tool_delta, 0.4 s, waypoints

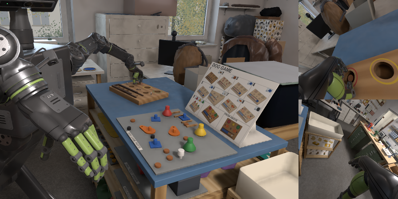R -131 268 366, 0 100 0, 97 0 -25, 96, tips 15 -12 123, 21 106 124, 4 106 125, -13 107 122, -28 104 102. L -60 500 1583, 1 100 -1, -51 -1 -86, 16, tips 17 -25 106, 17 -69 108, 6 -43 74, -10 -41 64, -22 -40 58. Base. Camera 526, 1 36 93, 100 -4 0

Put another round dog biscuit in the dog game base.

R500500500 L501502487500500500503t500502500i500498500m500500500r500501502l501501502 B500500500
